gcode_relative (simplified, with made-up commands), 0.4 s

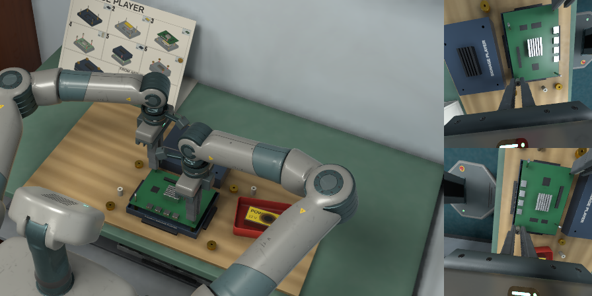R 502 -80 891, 0 0 -100, 100 2 0, 14. L 615 87 890, 0 0 -100, -100 -1 0, 14. Base. Camera -455 -482 2214, 65 23 -72, 40 -91 7

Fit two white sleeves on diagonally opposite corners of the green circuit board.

T1 G91 G1 X-0.1 Y-0.1 Z-9.7 A0.0 B0.0 C0.0 S7.3
T2 G91 G1 X0.1 Y0.1 Z-9.7 A0.0 B0.0 C0.0 S6.6
